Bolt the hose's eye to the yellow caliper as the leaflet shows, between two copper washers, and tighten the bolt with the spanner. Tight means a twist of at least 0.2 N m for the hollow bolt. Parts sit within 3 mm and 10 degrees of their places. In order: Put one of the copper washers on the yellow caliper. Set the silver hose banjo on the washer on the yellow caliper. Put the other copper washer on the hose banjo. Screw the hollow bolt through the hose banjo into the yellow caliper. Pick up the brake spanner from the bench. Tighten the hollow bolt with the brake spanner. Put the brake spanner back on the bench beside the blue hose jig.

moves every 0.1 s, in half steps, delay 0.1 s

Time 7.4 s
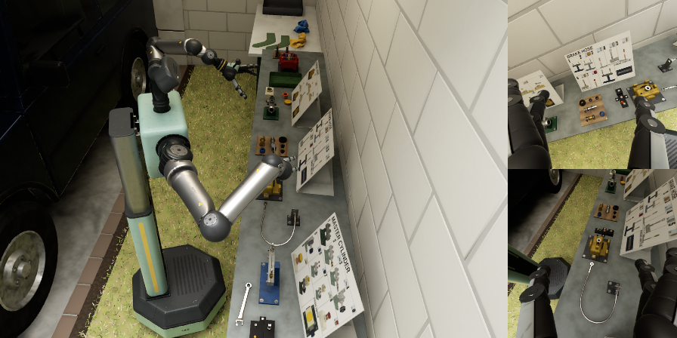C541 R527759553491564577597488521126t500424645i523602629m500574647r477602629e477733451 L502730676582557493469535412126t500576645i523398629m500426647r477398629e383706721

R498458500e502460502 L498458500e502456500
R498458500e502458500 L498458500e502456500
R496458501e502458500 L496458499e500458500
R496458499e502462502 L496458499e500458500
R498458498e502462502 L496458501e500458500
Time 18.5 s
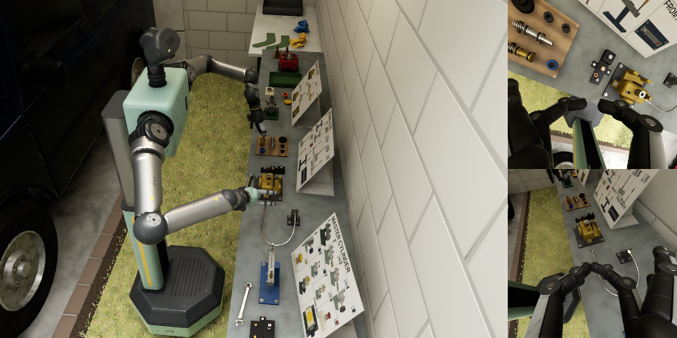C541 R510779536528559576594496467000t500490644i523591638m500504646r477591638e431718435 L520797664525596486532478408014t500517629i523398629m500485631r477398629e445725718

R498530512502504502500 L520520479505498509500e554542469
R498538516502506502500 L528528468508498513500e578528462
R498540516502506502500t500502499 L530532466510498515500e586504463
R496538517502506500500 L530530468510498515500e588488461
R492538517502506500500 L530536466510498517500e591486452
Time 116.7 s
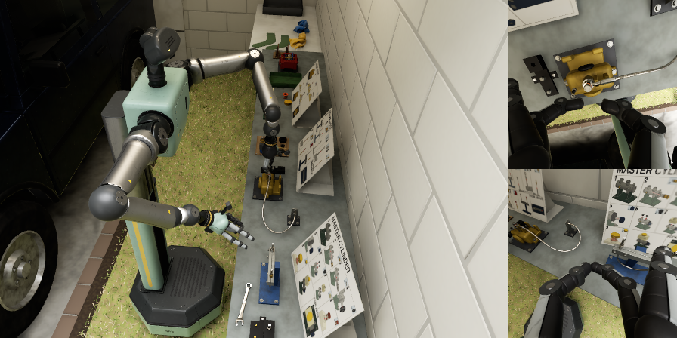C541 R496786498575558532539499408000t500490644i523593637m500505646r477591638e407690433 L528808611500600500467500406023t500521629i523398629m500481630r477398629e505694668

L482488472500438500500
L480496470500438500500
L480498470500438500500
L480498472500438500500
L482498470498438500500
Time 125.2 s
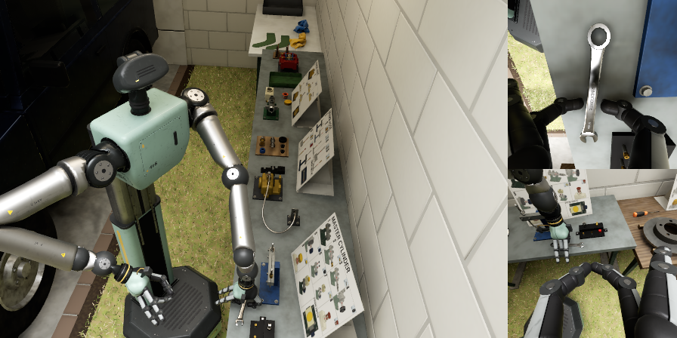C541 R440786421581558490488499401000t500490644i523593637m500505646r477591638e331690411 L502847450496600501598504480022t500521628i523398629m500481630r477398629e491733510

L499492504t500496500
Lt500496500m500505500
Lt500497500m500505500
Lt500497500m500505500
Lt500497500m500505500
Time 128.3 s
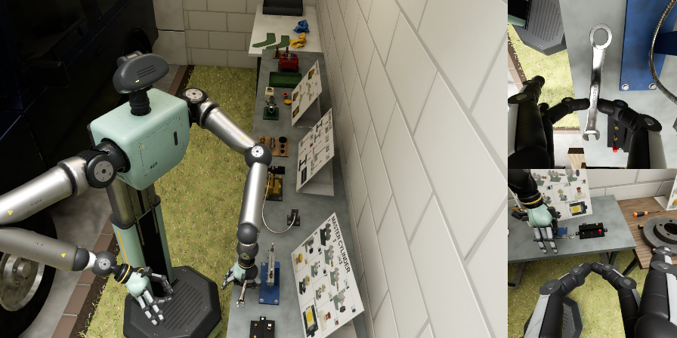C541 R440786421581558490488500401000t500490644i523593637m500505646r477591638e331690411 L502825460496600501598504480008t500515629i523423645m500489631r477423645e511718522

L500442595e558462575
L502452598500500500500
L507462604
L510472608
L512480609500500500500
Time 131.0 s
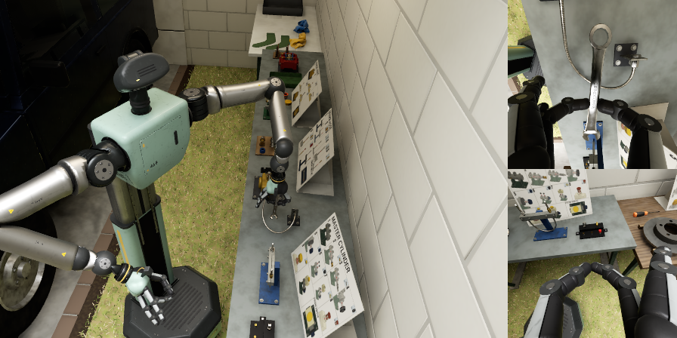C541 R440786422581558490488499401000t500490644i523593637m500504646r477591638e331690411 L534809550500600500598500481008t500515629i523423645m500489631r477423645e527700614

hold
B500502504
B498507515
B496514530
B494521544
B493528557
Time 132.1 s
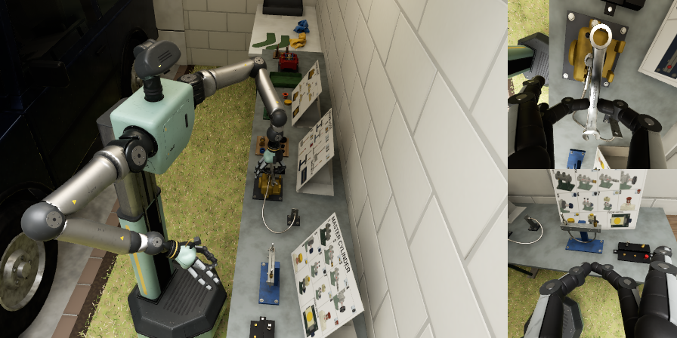C541 R477786458581558513516499401000t500490644i523593637m500505646r477591638e374690416 L531809607500600499600501510008t500515629i523423645m500489631r477423645e506700666

B494522547
B496516534
B498508518
hold
hold
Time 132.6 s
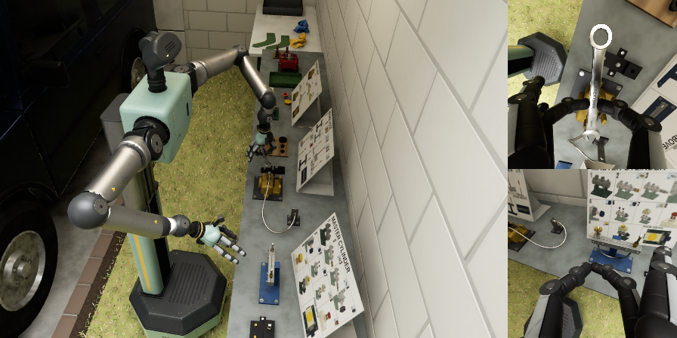C541 R491785482578558525531499405000t500490644i523593637m500504646r477591638e397690424 L522809637500600499597500525008t500515629i523423645m500489631r477423645e488700691

hold
hold
hold
L497502506
L497510506
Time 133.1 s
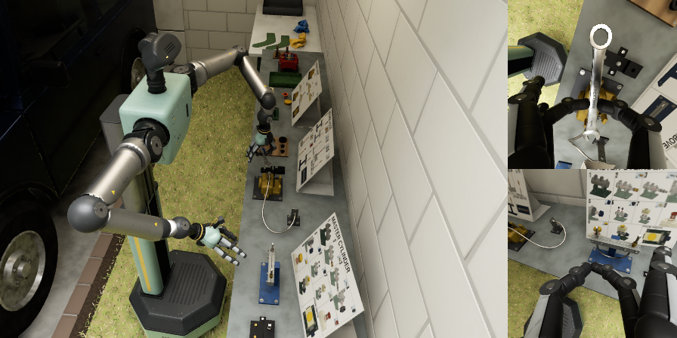C541 R491786480578558525532499405000t500490644i523593637m500504646r477591638e397690424 L522809636500600500597500525008t500515629i523423645m500489631r477423645e488700691

L493520507
L491528507
L489532511
L491528511500498498500
L491522509
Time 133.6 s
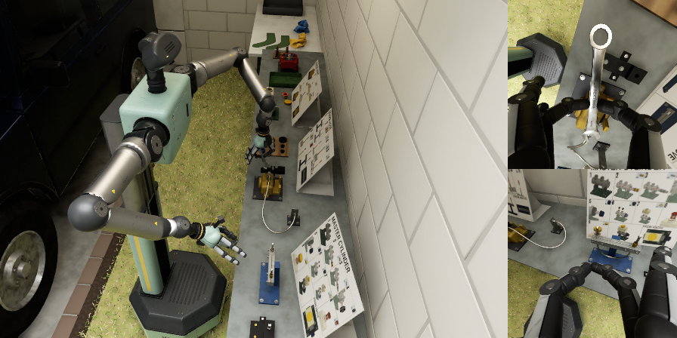C541 R491786480578558525531499405000t500490644i523593637m500504646r477591638e397690424 L520815638500600500597500525008t500515629i523423645m500489631r477423645e488703691

L495516507
L495512505
L496506502
hold
hold
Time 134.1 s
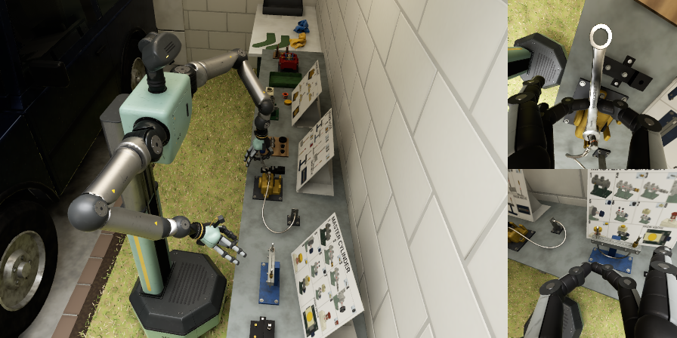C541 R491786480578558525531499405000t500490644i523593637m500504646r477591638e397690424 L519820640500600500597500526008t500515629i523423645m500489631r477423645e487705692

L501498496
L505500489498500500500
L506500487496502502500
L504500487496502502500
L504498487
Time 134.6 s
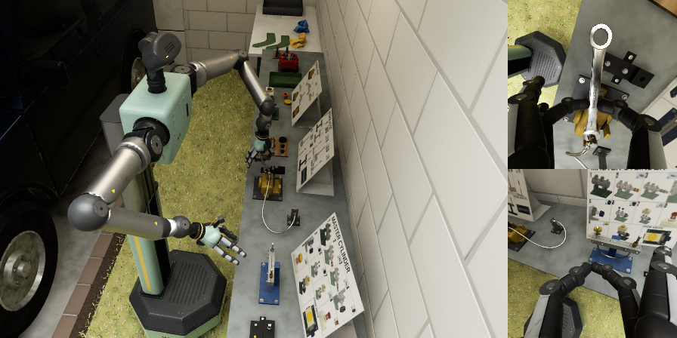C541 R491786480578558525531499405000t500490644i523593637m500504646r477591638e397690424 L520820638499600498597501525008t500515629i523423645m500489631r477423645e488705691

L504498487
L506498487
L504498487
L505498489
L503498492
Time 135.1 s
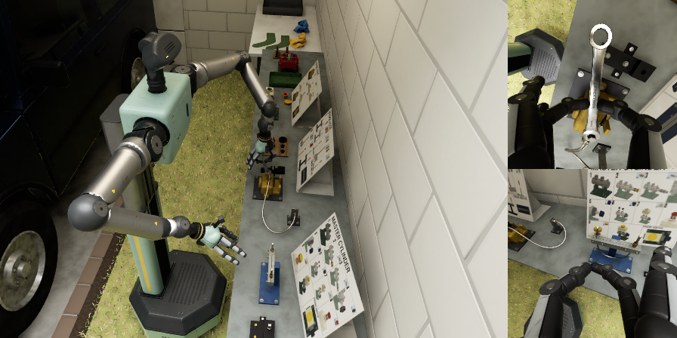C541 R491786480578558525531499405000t500490644i523593637m500504646r477591638e397690424 L522820634499600498597502525008t500515629i523423645m500489631r477423645e491706688

L501498496
hold
hold
L504498503500510500500
L511498505500520500500
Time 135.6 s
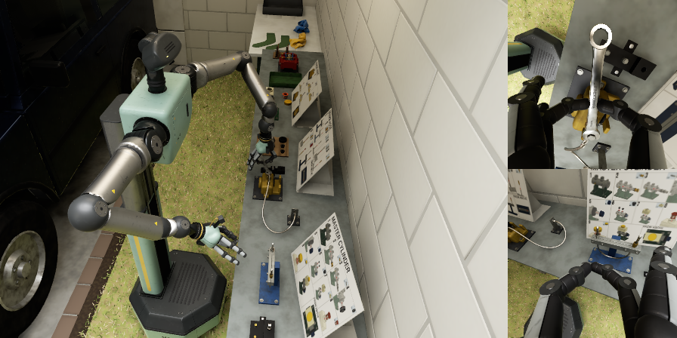C541 R491786480578558525531499405000t500490644i523593637m500504646r477591638e397690424 L523820633499600498597502524008t500515629i523423645m500489631r477423645e492706687

L515500504500524500500
L515500504500524498500e509494491
L514498502500524498500e511492489
L514496502500524500500e511496489
L514498502500524500500e509496491
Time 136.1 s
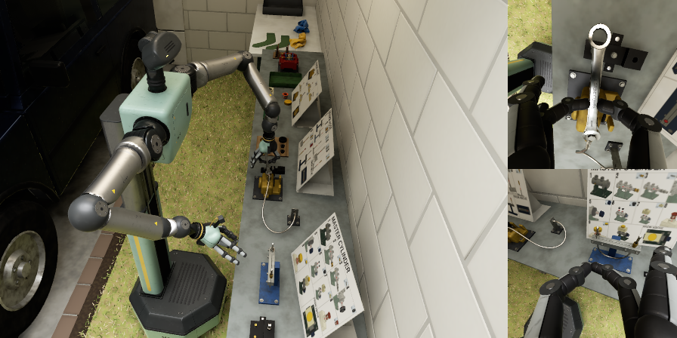C541 R491786480578558525531499405000t500490644i523593637m500504646r477591638e397690423 L527820634498600498600502502008t500515629i523423645m500489631r477423645e494705685

L514498500500524498500e509496491
L514498500500524498500e509496491
L514498498500524500500e512496486
L514498498500524500500
L516496498500526500500
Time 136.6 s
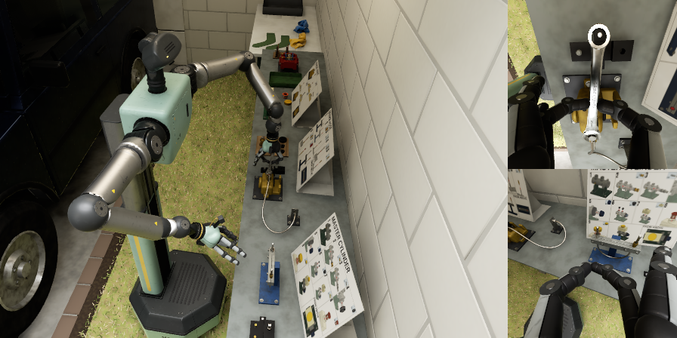C541 R491786480578558525531499405000t500490644i523593637m500504646r477591638e397690424 L532820634498600498598501480008t500515629i523423645m500489631r477423645e496704683

L514498496500526500500
L514498496500524500500e509506489
L513498494500524498500e507510491
L515498494500524498500e509508489
L515498492500524498500
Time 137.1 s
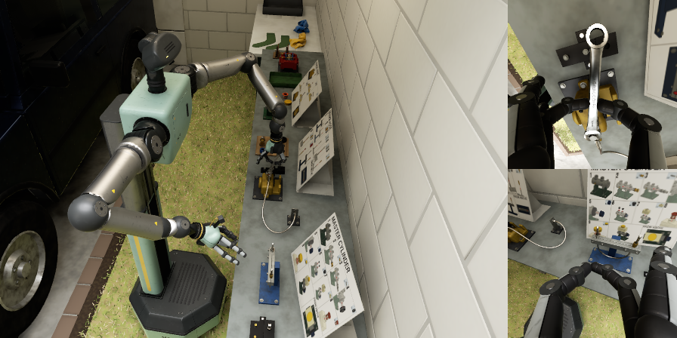C541 R491786480578558525532499405000t500490644i523593637m500504646r477591638e397690424 L536820633498600498591501458009t500515629i523423645m500489631r477423645e498704680

L515498492500524500500
L513498492500526500500
L511498493500524500500
L507498493500518498500
L503498496500512498500
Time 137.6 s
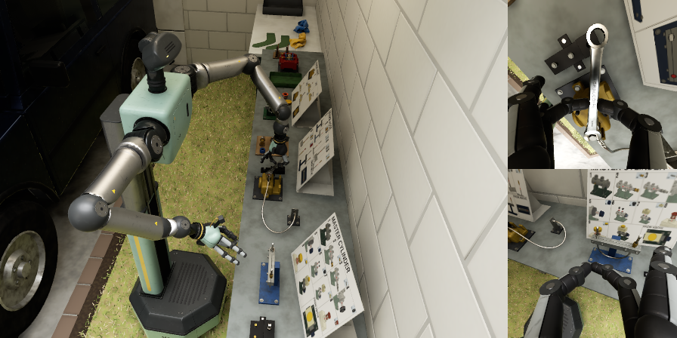C541 R491786480578558525531499405000t500490644i523593637m500504646r477591638e397690424 L540820631497600499579502439009t500515629i523423645m500489631r477423645e501704677

L501498496500508500500
L500498498500504500500
hold
L498498498
hold
L498498498500502500500
hold
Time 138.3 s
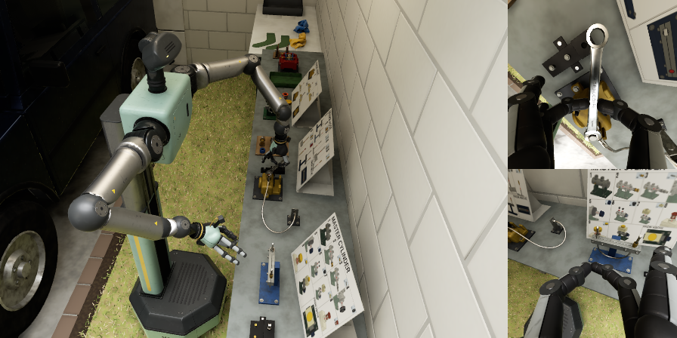C541 R491786480578558525531499405000t500490644i523593637m500504646r477591638e397690424 L540820630498600499576501436009t500515629i523423645m500489631r477423645e502704676

hold
L501498496500506500500
L505498493500514500500
L505498491500516500500
L505498491500516500500
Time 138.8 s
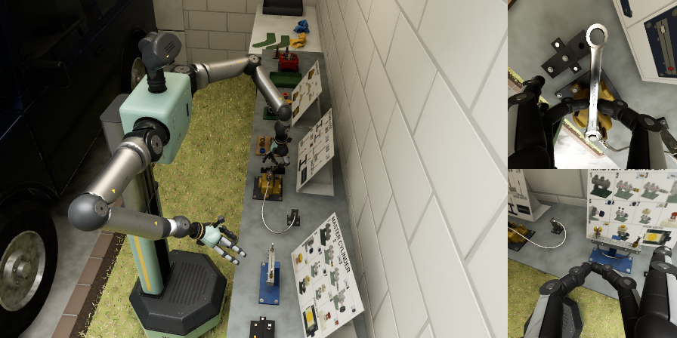C541 R491786480578558525531499405000t500490644i523593637m500504646r477591638e397690424 L541820630497600499573501432009t500515629i523423645m500489631r477423645e503704675

L503496492500514500500
L503496494500512498500
L501498494500508498500
L499498496500506500500
hold
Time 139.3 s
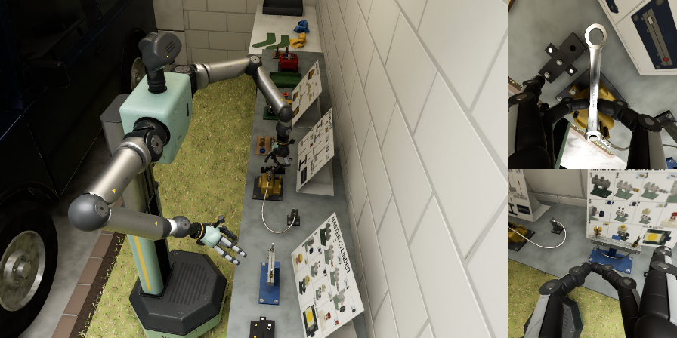C541 R491786480578558525531499405000t500490644i523593637m500504646r477591638e397690424 L543820629498600500565501424009t500515629i523423645m500489631r477423645e504703673

hold
L496496499500496500500
Rm500497498 L494496501500492498500
L494498503500494498500
L496498502500496500500
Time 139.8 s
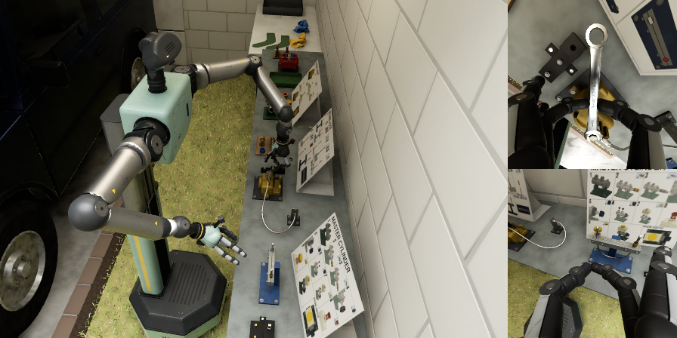C541 R491786480578558525531499405000t500490644i523593637m500504646r477591638e397690424 L543820629498600500566501425009t500515629i523423645m500489631r477423645e504703673

L502498512
L509496521
L514488534
L512476535500498500500
R498498502 L496452513500496500500
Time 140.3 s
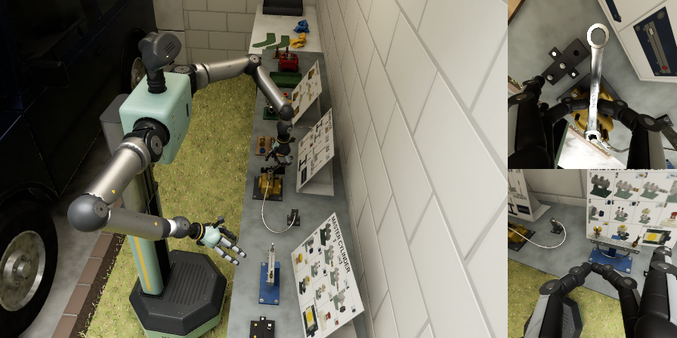C541 R491786480578558525531500405000t500490644i523593637m500505646r477591638e397690424 L544819632498600500568502426008t500515629i523423645m500489631r477423645e503703675

L476436483500492500500
L468452452500480500500
L465478430500470502500e519492473
L468494419500464502500
Rm500496499 L472496419500462502500
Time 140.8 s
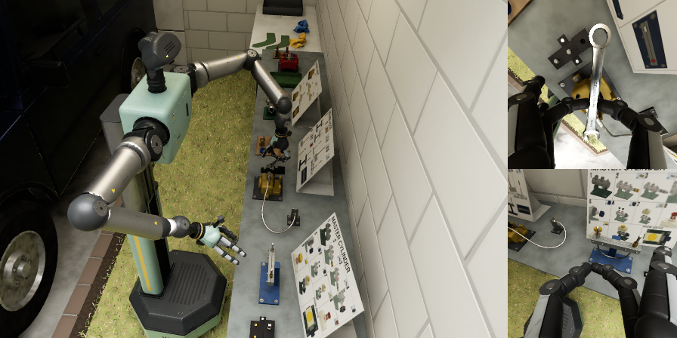C541 R491786480578558525531499405000t500490644i523593637m500505646r477591638e397690424 L539808626498600499578502437008t500515629i523423645m500489631r477423645e502698676

L470498421500464502500
L468498421500464502500
L468496423500464502500
L468496421500462502500
L470496419500462500500e528510438
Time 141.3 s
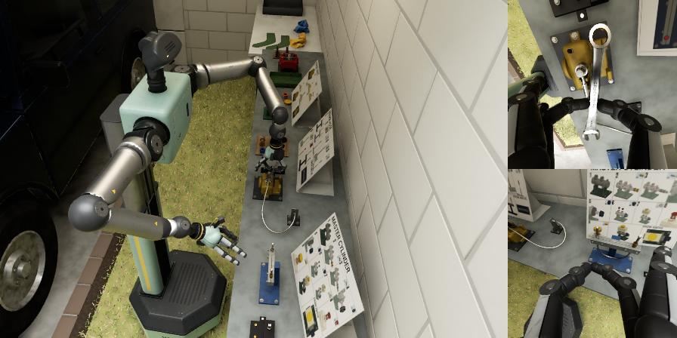C541 R491786480578558525531499405000t500490644i523593637m500504646r477591638e397690424 L532808604496600499594503467008t500515629i523423645m500489631r477423645e509702664

L468498421500464500500
L468496421500464502500
L470496423500464502500
L470498423500464502500
L471498429500464502500
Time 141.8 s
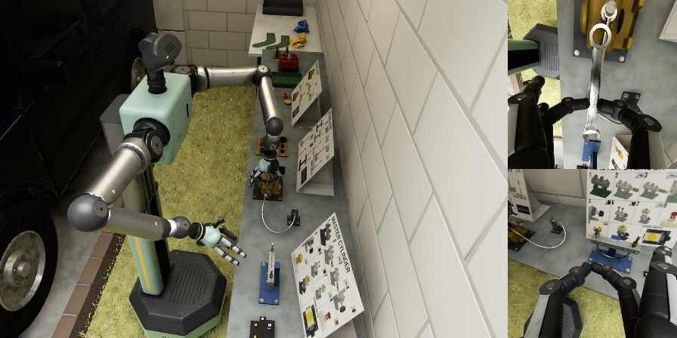C541 R491786480578558525531499405000t500490644i523593637m500504646r477591638e397690424 L525807581496600499600504501008t500515629i523423645m500489631r477423645e515705648

L476496441500470500500
L480496454500478500500
L489498477
L496498497500496500500
L499498504
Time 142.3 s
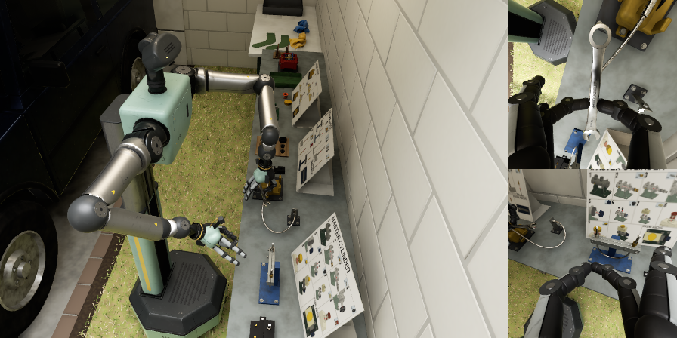C541 R491786480578558525531500405000t500490644i523593637m500504646r477591638e397690424 L519807567496600499597504524008t500515629i523423645m500489631r477423645e517709635

hold
hold
hold
B500498496
B501493485
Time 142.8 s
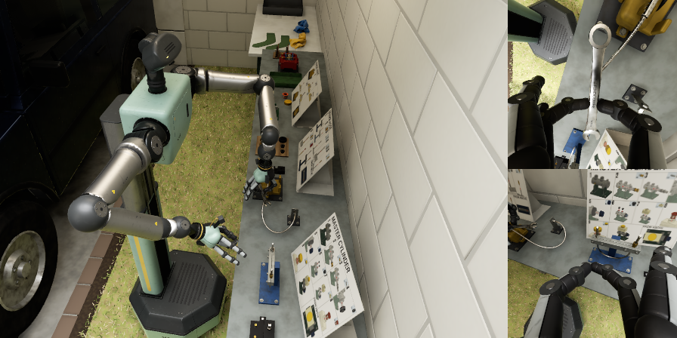C541 R491786480578558525532499405000t500490644i523593637m500504646r477591638e397690424 L519807567496600499597504525008t500515629i523423645m500489631r477423645e517709635

B503485470
B504478455
B504473444
B505469435
B505466429
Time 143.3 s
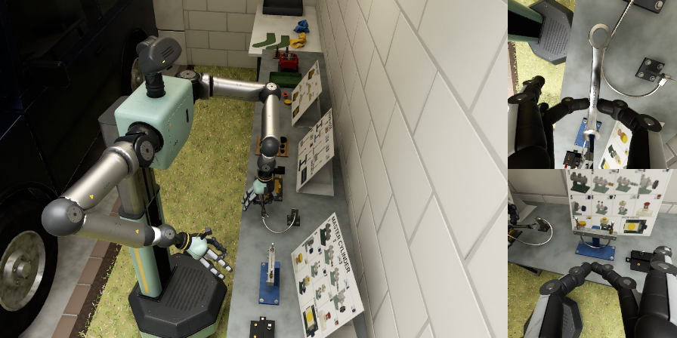C541 R479786461580558515519499402000t500490644i523593637m500504646r477591638e378690417 L518807544496600499599505512008t500515629i523423645m500489631r477423645e525709612

B504467430
B504468433
B504473442
B504478451
B503485466
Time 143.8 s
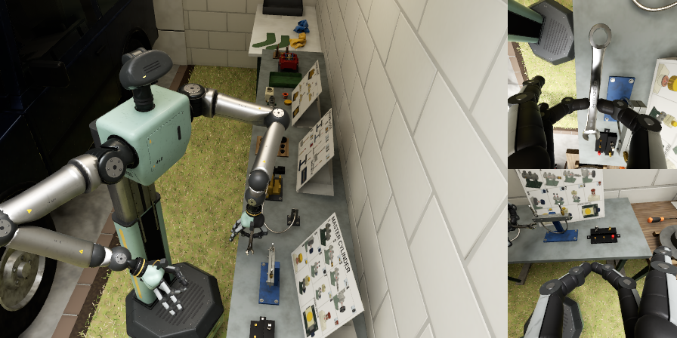C541 R448786428582558495494500400000t500490644i523593637m500504646r477591638e340690411 L506807498496600501599504487008t500515629i523423645m500489631r477423645e530709564

B501492482
hold
hold
hold
hold
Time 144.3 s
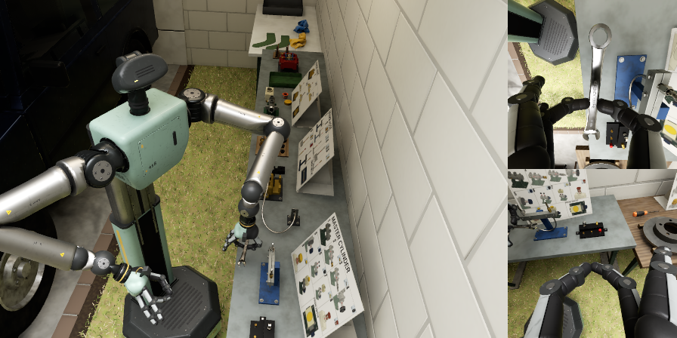C541 R439786422581558490488499401000t500490644i523593637m500504646r477591638e330690411 L502807488496600501598504481008t500515629i523423645m500489631r477423645e529709551

hold
L496508484
R499498504 L498518472
L498530456
L497540442
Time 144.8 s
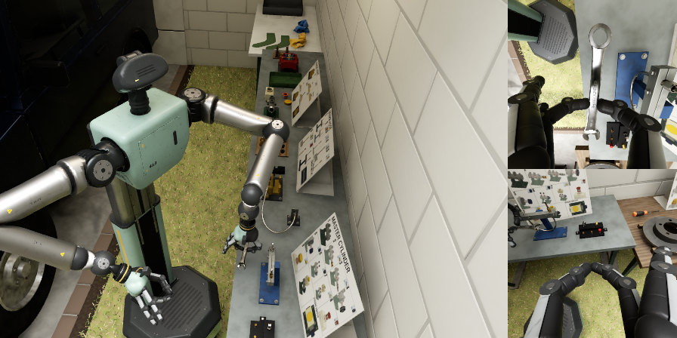C541 R439786422581558490488500401000t500490644i523593637m500504646r477591638e330690411 L502809485496600501598504481008t500515629i523423645m500489631r477423645e528710548

L495550426
L495556416
L493558412
L493558416
L496564424500502498500
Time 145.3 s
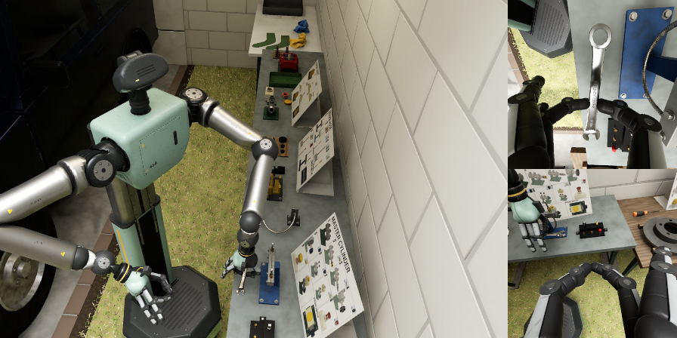C541 R439786422581558490488499401000t500490644i523593637m500504646r477591638e330690411 L501824464495600501598505481008t500515629i523423645m500489631r477423645e516719528

L500568436
L501562458t500494497m500512493
L501552480
L503538496
L502528502
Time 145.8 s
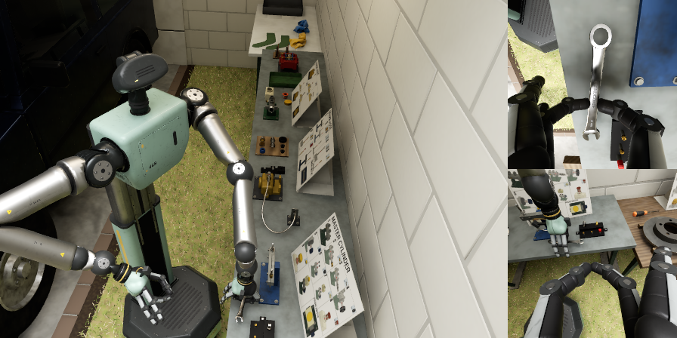C541 R439786422581558490488500401000t500490644i523593637m500504646r477591638e330690411 L501841449496600502598505480008t500516630i523423645m500490631r477423645e494731511

L502518504
L500512502498500500500
hold
hold
hold
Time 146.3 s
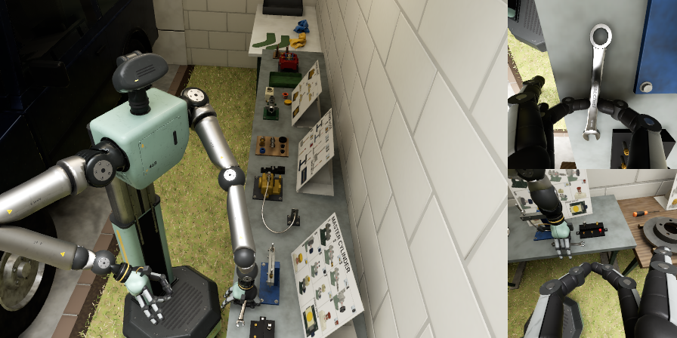C541 R439786422581558490488499401000t500490644i523593637m500504646r477591638e330690411 L501846449496600501598505480008t500516630i523423645m500490631r477423645e488735509

L499498506
hold
hold
Lt500495497m500508494
Lt500498499m500503498
Lt500501500m500499500
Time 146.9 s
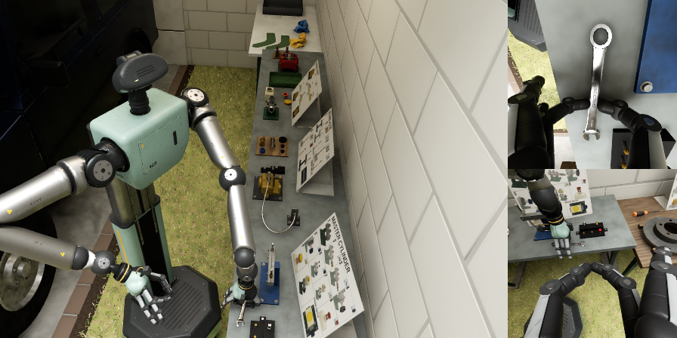C541 R439786422581558490488499401000t500490644i523593637m500504646r477591638e330690411 L501846449496600501598504480008t500516630i523423645m500490631r477423645e488734510

hold
Lt500502500m500499500
Lt500502500m500498500
Lt500503500i500493496m500495500r500493497
Lt500506500i500486492m500492500r500486492
Lt500506500i500484490m500492500r500486492
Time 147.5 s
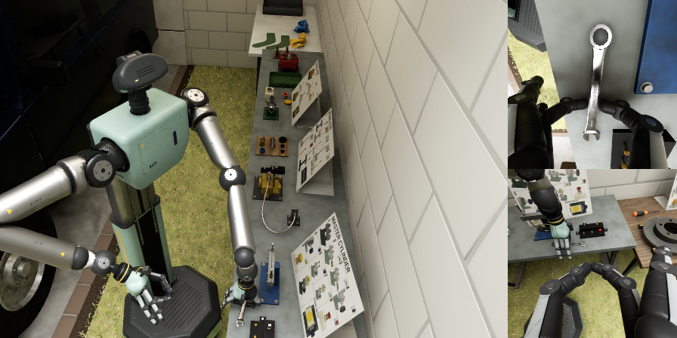C541 R439786422581558490488499401000t500490644i523593637m500504646r477591638e330690411 L501846449496600501598505480015t500518630i523419644m500486631r477419644e488735510

Lt500503499i500487492r500487491
Li500491494r500489493
Li500493495m500499499r500490493
Li500493495
hold
